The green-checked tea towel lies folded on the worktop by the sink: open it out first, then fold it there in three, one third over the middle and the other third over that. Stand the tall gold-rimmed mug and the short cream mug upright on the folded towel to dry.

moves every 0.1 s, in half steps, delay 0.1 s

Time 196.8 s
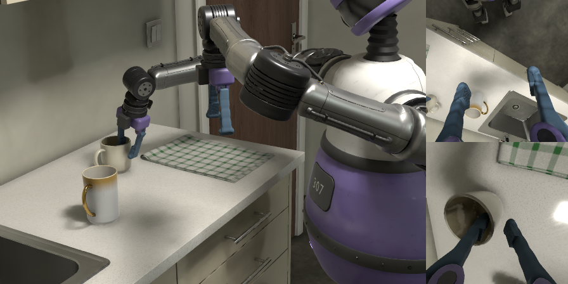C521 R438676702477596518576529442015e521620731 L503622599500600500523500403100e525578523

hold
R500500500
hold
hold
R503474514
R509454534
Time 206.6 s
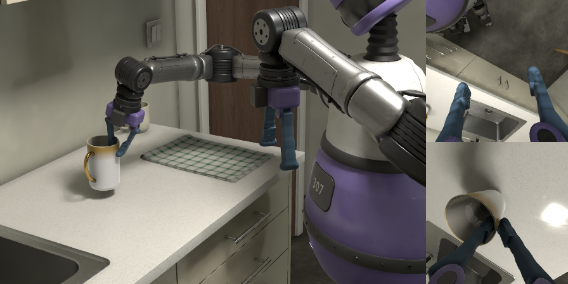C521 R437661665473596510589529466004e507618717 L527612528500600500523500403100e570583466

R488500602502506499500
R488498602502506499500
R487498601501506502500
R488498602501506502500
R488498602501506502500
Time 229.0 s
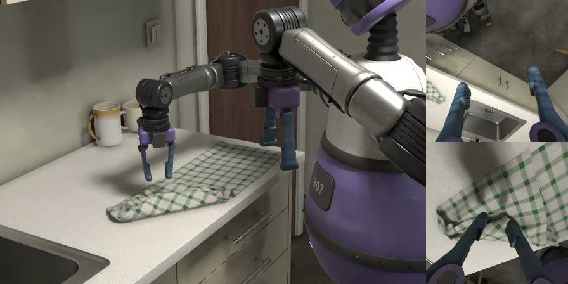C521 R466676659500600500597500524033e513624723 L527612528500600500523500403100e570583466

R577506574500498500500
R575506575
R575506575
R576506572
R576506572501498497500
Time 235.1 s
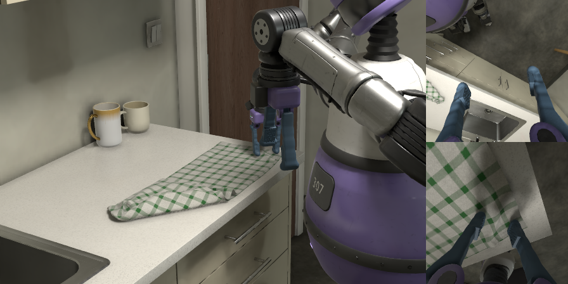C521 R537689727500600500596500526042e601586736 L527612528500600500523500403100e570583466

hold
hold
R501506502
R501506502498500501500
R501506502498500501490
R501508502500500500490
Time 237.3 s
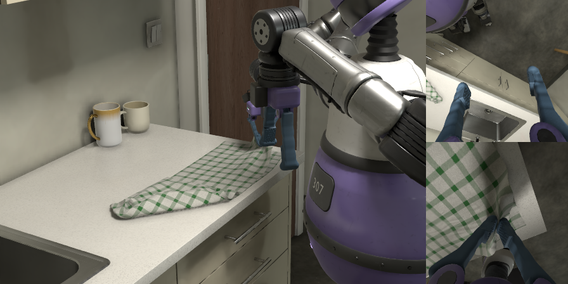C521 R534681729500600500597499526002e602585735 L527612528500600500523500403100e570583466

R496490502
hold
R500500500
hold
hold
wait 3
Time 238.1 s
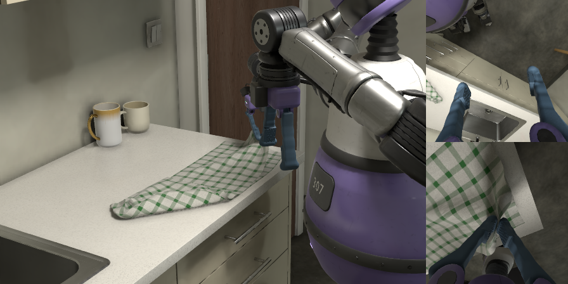C521 R533678730500600500597500526002e604585735 L527612528500600500523500403100e570583466

R482476510500510500500
R463450520500522500500
R452440529500530500500
R448440531500532500500
R447444529500534500500
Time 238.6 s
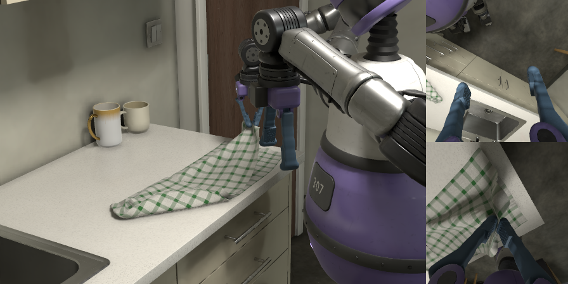C521 R525668734500600500600500509002e601585736 L527612528500600500523500403100e570583466

R449450528500536500500
R448458531500536500500
R447464532501534502500
R446472530501534502500
R448480531500536500500
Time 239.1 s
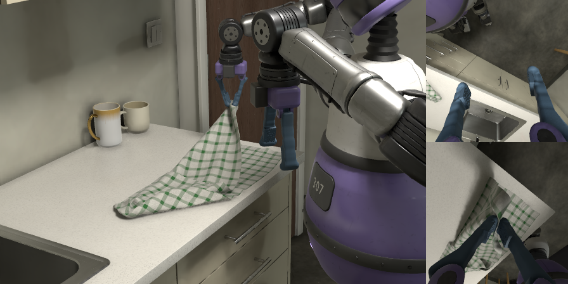C521 R511655743500600500597500476002e591585739 L527612528500600500523500403100e570583466

R448486531500536500500
R446492530500534500500
R444498531501534502500
R447504532503536501500
R448510531502536499500
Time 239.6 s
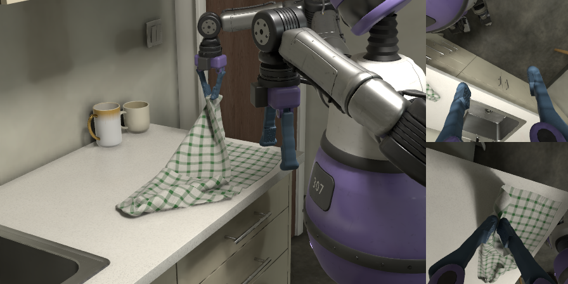C521 R496653751500600499584500445002e577588743 L527612528500600500523500403100e570583466

R447516532500534500500
R447524532501534502500
R447532532503536501500
R447540532503536501500
R447550532501534502500
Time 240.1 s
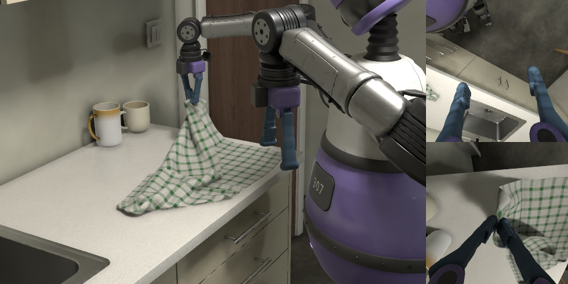C521 R482659760501600500560499420002e562597745 L527612528500600500523500403100e570583466

R447560529501534502500
R451570527500532500500
R456580524502528499500
R462582523503524501500
R471570518501518502500
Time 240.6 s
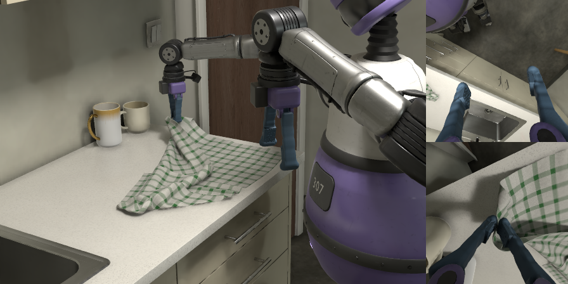C521 R469678767501600499534499406002e545612743 L527612528500600500523500403100e570583466

R481552511501512502500
R489526506503506501500
R496508502
hold
hold
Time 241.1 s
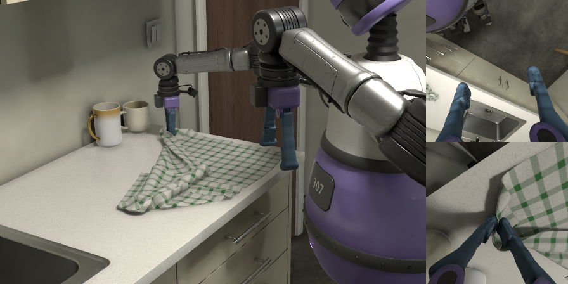C521 R465687769501600500526500404002e538620740 L527612528500600500523500403100e570583466

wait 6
R500500500500500500536
hold
hold
hold
hold
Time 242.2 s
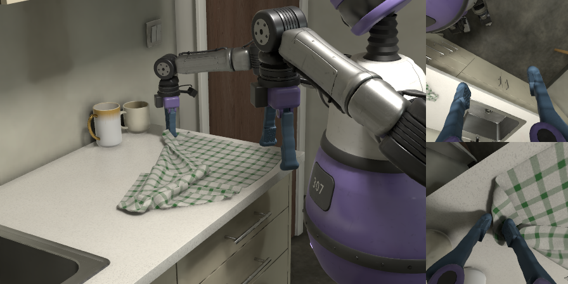C521 R465687769500600500527500404034e538620740 L527612528500600500523500403100e570583466

hold
R499500503501500502500
R492500527512500505500
R481500556524500507500
R476486568528500510500
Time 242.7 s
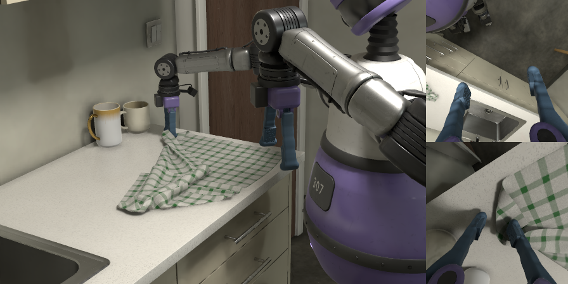C521 R464687774498600506526507404038e538620740 L527612528500600500523500403100e570583466

R477466563528500510500
R485450522520502507500
R492444473506506503500
R493462433497510499500
R491488409493512499500
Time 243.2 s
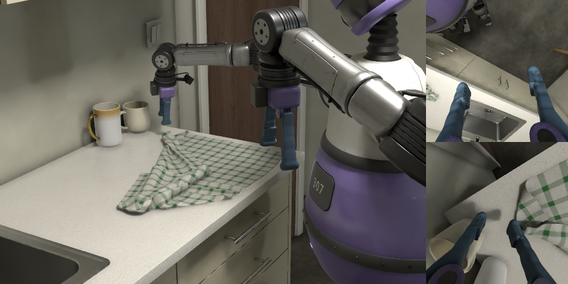C521 R459676778493597522523523405038e539618741 L527612528500600500523500403100e570583466

R491506400490514499500
R492508397490516499500
R491508396492514498500
R490508398493514499500
R490508398491514500500e483506493
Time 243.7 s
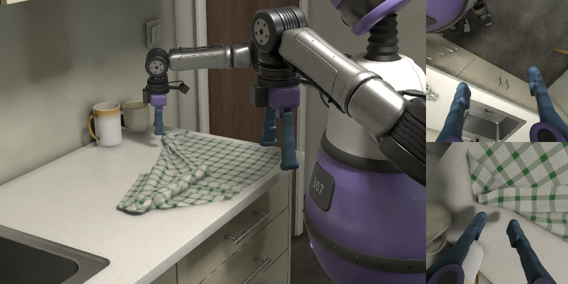C521 R457677751496599516510516402038e539618741 L527612528500600500523500403100e570583466

R492508397490514499500
R490506398490514499500
R490506398490514499500
R490506398492514498500
R490506398493514499500
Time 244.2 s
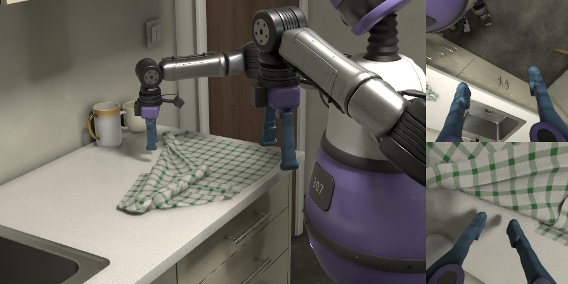C521 R454679723499600508497508400038e533622738 L527612528500600500523500403100e570583466

R490506398491514500500
R491508400490514499500
R490516407493512499500
R492524418493512499500
R495528446
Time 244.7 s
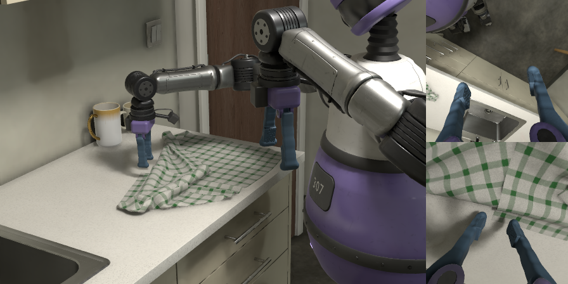C521 R451682696500600502484502401038e524629731 L527612528500600500523500403100e570583466

R497528474
R501530493
R499530498
R500520500
hold
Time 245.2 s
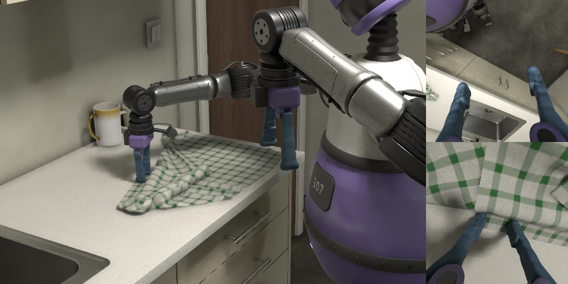C521 R450690690500600500482500402038e521633728 L527612528500600500523500403100e570583466

hold
hold
R501508502
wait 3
R501512502499502498490
R501514502499502498490
R501514502500500500490
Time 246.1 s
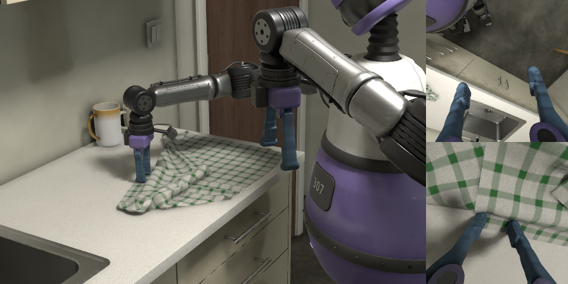C521 R450690690500600500481500402038e521634728 L528612528500600500523500403100e570583466

hold
R502512499499500498490
R502512499499500498490
R500512500499500498491
R501512502499500498491
R501512502500498500491
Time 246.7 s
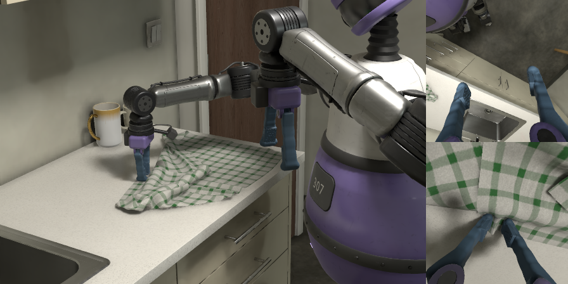C521 R450690690500600500481500402018e521634728 L528612528500600500523500403100e570583466

hold
R502510499501500497495
Re497496499
R500508500
hold
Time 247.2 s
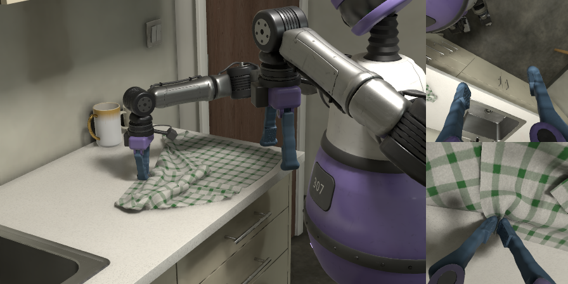C521 R450690690500600500481500402002e521633728 L528612528500600500523500403100e570583466

hold
R486480492500492500490
R469452481500482500500
R453436473500476500500
R446436468500472500500
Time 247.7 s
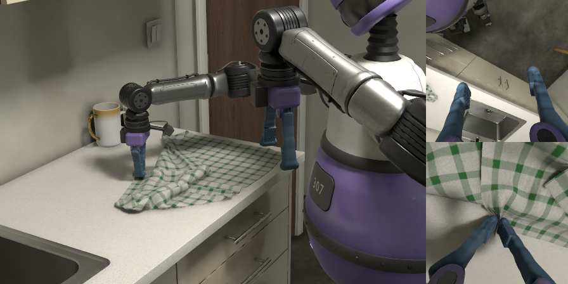C521 R447686688500600500488500401002e518633725 L527612528500600500523500403100e570583466

R440448465500468500500
R435462460501466502500
R436474462501466502500
R439482463501466502500
R439488463501466502500
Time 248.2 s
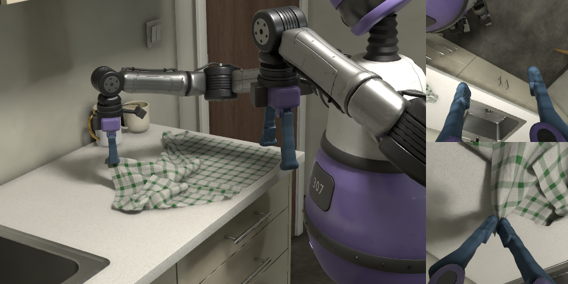C521 R431673679501600500518500402002e503630710 L527612528500600500523500403100e570583466

R438494461501466502500
R438498461501466506500
R437504464501466511500
R438508466501468513500
R442510468501468515500
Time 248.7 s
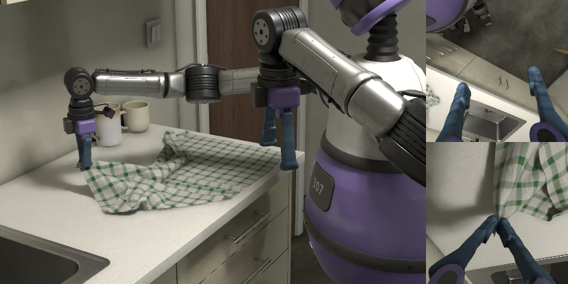C521 R414671668498600500548502413002e492625690 L527612528500600500523500403100e570583466

R444514469502470520500
R447518470502474524500
R451522472504478528500
R453524476504478528500
R455526477504478528500
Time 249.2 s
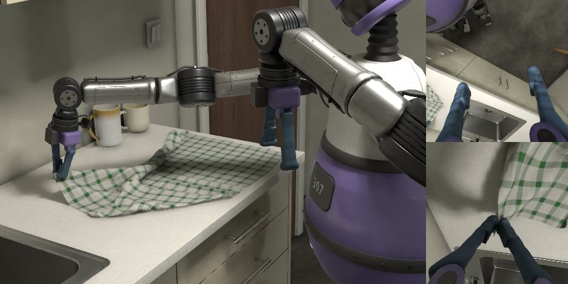C521 R399675660479598500568515428002e489624677 L527612528500600500523500403100e570583466

R457528476504480528500
R460534476504482528500
R462538480504484528500
R468536483504486523500
R477524487502490517500
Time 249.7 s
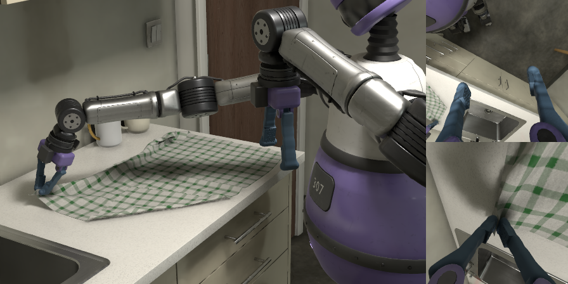C521 R388684654456590498574535443002e490630675 L527612528500600500523500403100e570583466

R489512492501494511500
R497504499500498504500
hold
hold
R500500500
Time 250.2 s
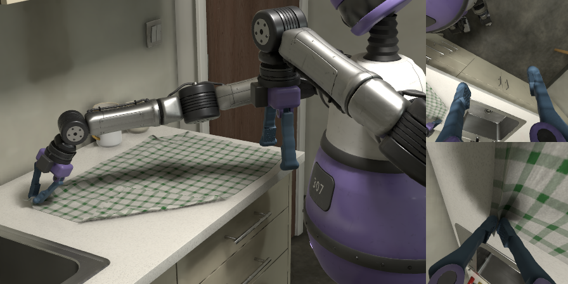C521 R385687652449586496574542447002e490633675 L527612528500600500523500403100e570583466

R500500500500500500534
hold
hold
hold
hold
hold
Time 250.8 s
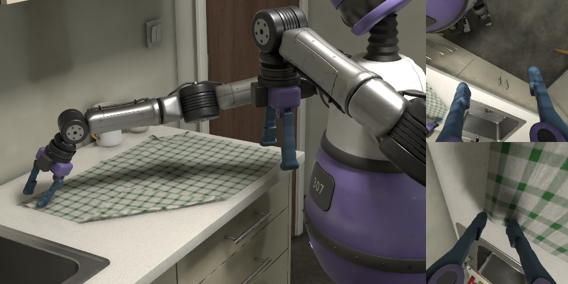C521 R385686652448586496573542447035e490633675 L528612528500600500523500403100e570583466

R501492502501502497500e499488503
R506462503497506495500e493478513
R522444506496506489500e498474530
R550456512499500482500
R574480519502490478500
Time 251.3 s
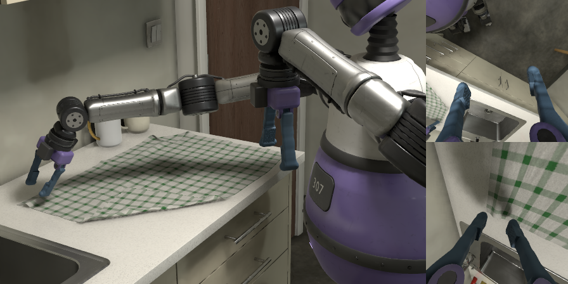C521 R388679653454589497574537444036e490629678 L527612528500600500523500403100e570583466

R590498526505484477500
R599508528505480477500
R604510527505480477500
R605510529507480476500
R604510527507478476500e534498561
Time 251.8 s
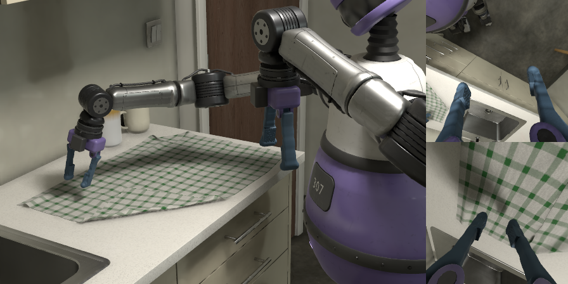C521 R414678660473596496588523458036e497631699 L527612528500600500523500403100e570583466

R604510527506478474500e537494559
R605510529506480474500
R597514527505480477500
R583520523505482479500
R561526517505486484500
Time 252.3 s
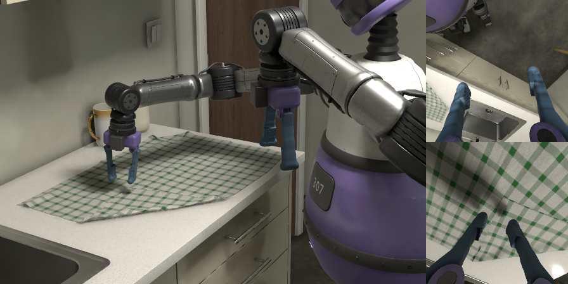C521 R441681667494600499597505477036e507631715 L527612528500600500523500403100e570583466

R534530509
R515530503500498496500
R505530502
R501524502
R500514500
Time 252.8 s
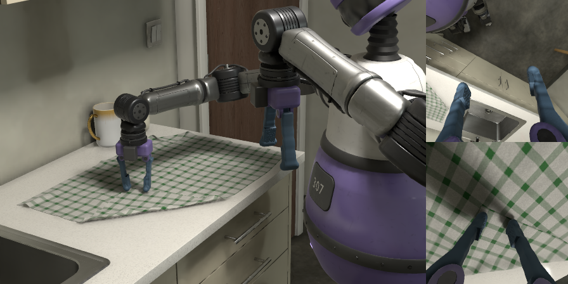C521 R448689669500600500598500481036e511633718 L527612528500600500523500403100e570583466

hold
hold
R500508500500500500464
R500510500
hold
hold
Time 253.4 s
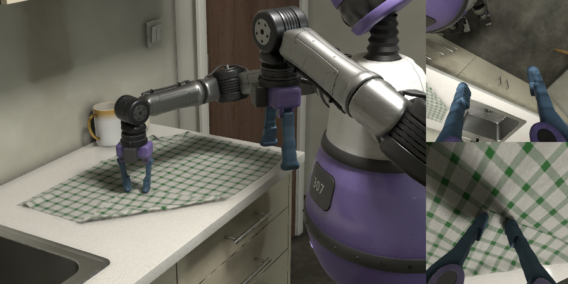C521 R448690669500600500598500481022e511633718 L528612528500600500523500403100e570583466

hold
hold
hold
hold
R503486489
R508466477
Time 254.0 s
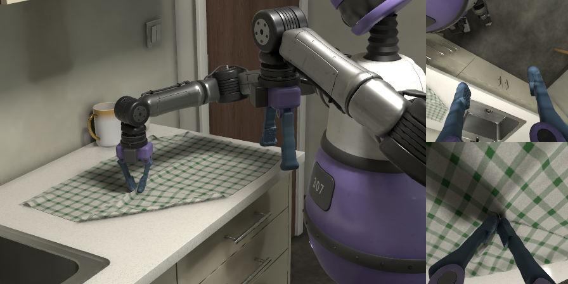C521 R448690669500600500598500481002e511633718 L527612528500600500523500403100e570583466

R510452472
R508452473
R505470484
R503492494
hold
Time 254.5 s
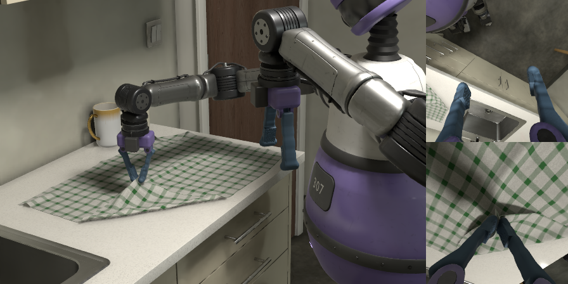C521 R450680663500600500598500481002e509631717 L527612528500600500523500403100e570583466

R500500500
hold
hold
hold
hold
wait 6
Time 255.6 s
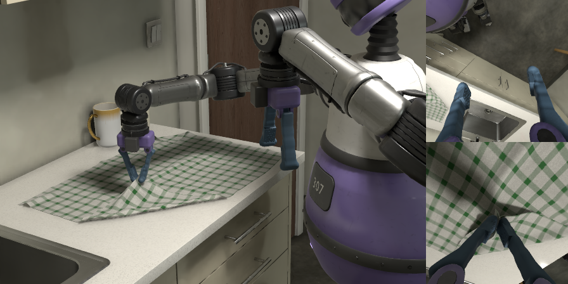C521 R450680663500600500598500481002e509631717 L527612528500600500523500403100e570583466

hold
hold
hold
hold
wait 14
R509486475500502500500
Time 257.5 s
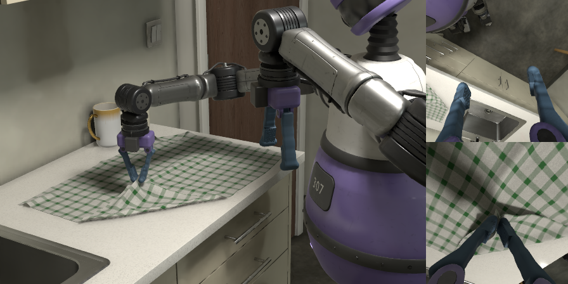C521 R450680663500600500598500481002e509631717 L527612528500600500523500403100e570583466

R519470446500504500500e480492479
R524456427500504500500
R528454418500506500500
R530462413500506500500
R532476409499506498500
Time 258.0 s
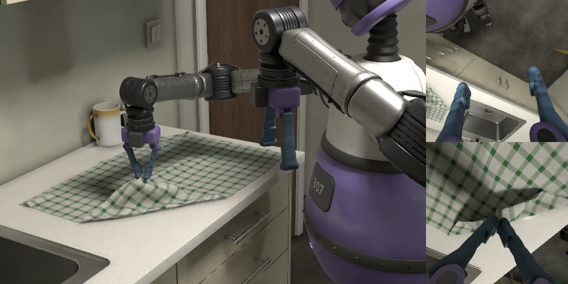C521 R456671646499600500597501477002e504630711 L527612528500600500523500403100e570583466

R533494407499508498500
R533510407500508500500
R532528412500506500500
R528544418500506500500
R525558429500506500500e492526452
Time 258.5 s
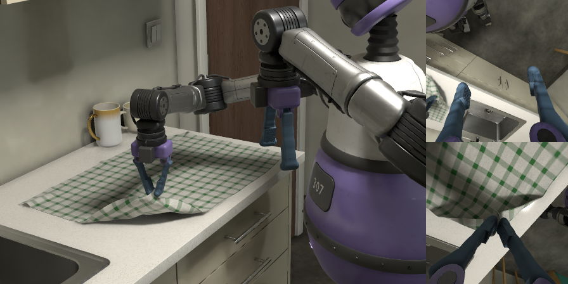C521 R465673621500600500596500471002e496634695 L527612528500600500523500403100e570583466

R521564443
R515558460498502501500
R510546472
R506524485
hold
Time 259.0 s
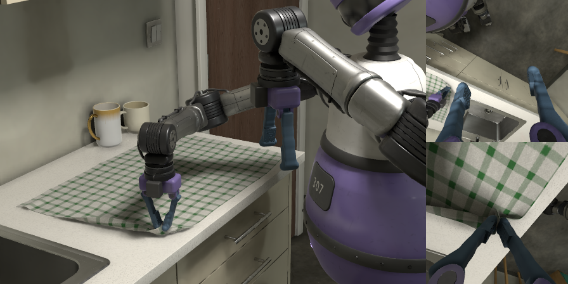C521 R469687609500600500595500468002e495641684 L527612528500600500523500403100e570583466

R500500500
hold
hold
hold
hold
hold
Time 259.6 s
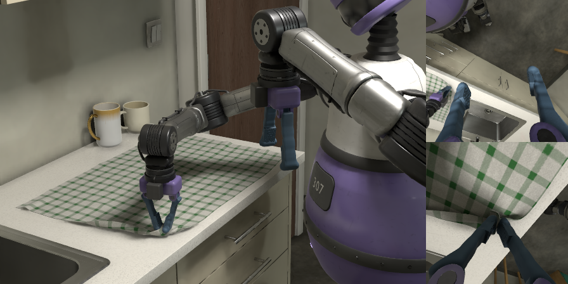C521 R469688609500600500595500469002e495641684 L527612528500600500523500403100e570583466

hold
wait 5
R500500500500502500500
hold
hold
hold
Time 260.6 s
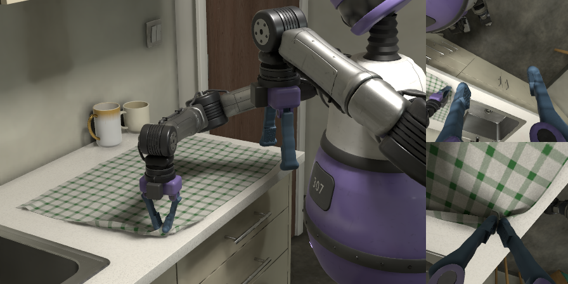C521 R469688609500600500595500468002e495641684 L527612528500600500523500403100e570583466

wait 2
R500500500500530500500
R500502500500562500500
R499502498500576500500
R499500498500578500500
R501500497499578498500e503510496
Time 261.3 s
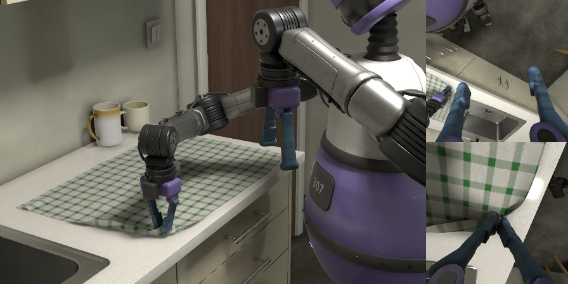C521 R469688608500600500576500435002e496644683 L527612528500600500523500403100e570583466

R500500500500578500500
R500500500500576500500
R499502498500568500500
R499502498500540500500
R500500500500514500500
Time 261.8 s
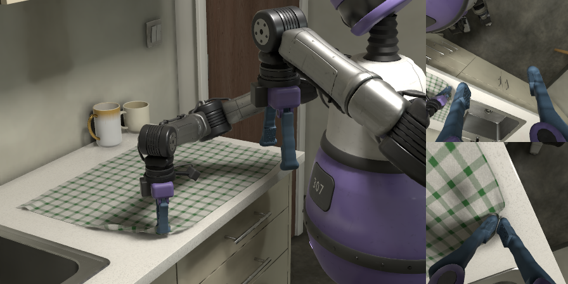C521 R469688608500600500515500401002e497647682 L527612528500600500523500403100e570583466

hold
hold
hold
hold
hold
